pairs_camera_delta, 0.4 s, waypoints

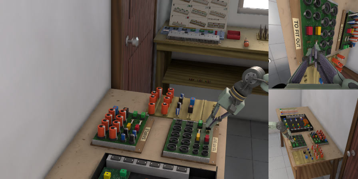R 295 128 1469, -52 70 48, -82 -57 -5, 5. Base. Camera 809, 3 -90 -43

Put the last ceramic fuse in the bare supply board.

position x=-3 y=+16 z=-1 rotation rx=-0.2 ry=-0.2 rz=+0.5 grip=-5 | base forward=+0 left=+0 turn_left=+0.0
